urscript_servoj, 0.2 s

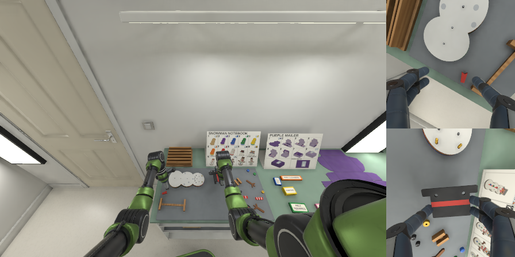R joints 9 13 76 -3 -112 -5, 537 -300 945, 29 -5 -96, 95 -7 29, 66, tips 0 -41 145, 12 42 146, -12 42 147. L joints -14 26 59 17 -113 26, 572 72 964, 15 -4 -99, -97 -19 -14, 81, tips 0 50 145, 12 -48 147, -12 -48 147. Torso joints 837. Base. Camera 116 -19 1849, 72 -16 -68, -21 -98 0
servoj([0.1557, 0.2257, 1.3330, -0.0595, -1.9561, -0.0788]) # right
rq_move(121) # right
set_thumb([0.000, -0.041, 0.145]) # right
set_index([0.012, 0.042, 0.146]) # right
set_middle([-0.012, 0.042, 0.147]) # right
servoj([-0.2366, 0.4606, 1.0323, 0.2928, -1.9726, 0.4482]) # left
rq_move(92) # left
set_thumb([0.000, 0.050, 0.145]) # left
set_index([0.012, -0.048, 0.147]) # left
set_middle([-0.012, -0.048, 0.147]) # left
set_torso([0.837])
set_base([0.000, 0.000, 0.0000])

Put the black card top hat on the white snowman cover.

servoj([0.0722, 0.3653, 1.0836, 0.1013, -1.9920, 0.1542]) # right
rq_move(151) # right
set_thumb([0.000, -0.024, 0.142]) # right
set_index([0.012, 0.027, 0.144]) # right
set_middle([-0.012, 0.026, 0.145]) # right
servoj([-0.2364, 0.4619, 1.0296, 0.2930, -1.9716, 0.4475]) # left
rq_move(91) # left
set_base([0.000, 0.000, 0.0003])
